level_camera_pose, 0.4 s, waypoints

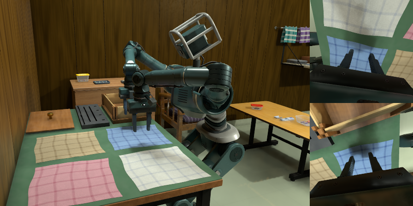R -112 374 1206, 0 100 0, 95 0 30, 42. L -48 377 987, 0 100 0, -95 0 -31, 46. Base. Camera 458, 0 26 97, 100 -2 0
R472594552500600500595500530042 L488594497500600500405500469046 B500500500

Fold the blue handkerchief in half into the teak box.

R472607551500600500595500531042 L490608499500600500405500470043
